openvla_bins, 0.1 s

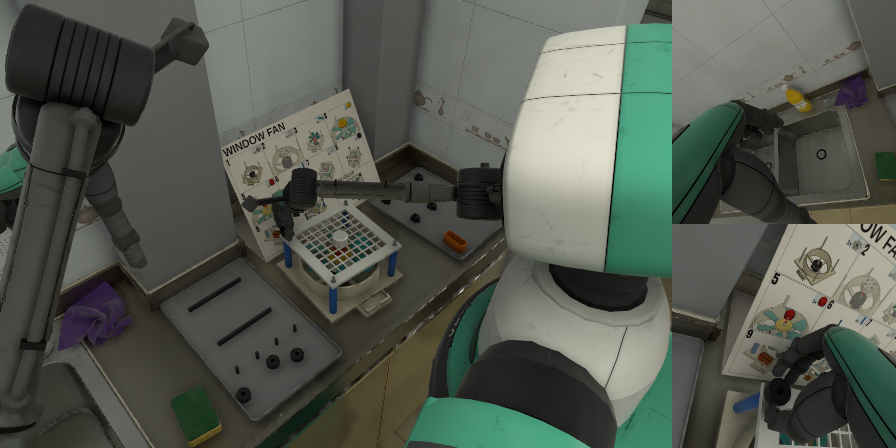R -115 11 1165, -2 73 69, -34 -65 68, 31, tips 13 23 124, 24 68 125, 5 69 126, -10 41 57, -22 41 52. L -229 8 474, 0 73 69, 87 34 -35, 96, tips 15 12 123, 21 -106 124, 4 -106 125, -13 -107 122, -28 -104 102. Base. Camera 1719, 1 -73 -69

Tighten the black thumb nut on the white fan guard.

128 128 127 129 97 100 81 128 128 128 128 128 128 128 128 128 128 127 129 128 128 129 128 128 128 128 128 128 255 128 128 128 128 128 128 128 128 128 128 128 128 128 128 128 128 128 128
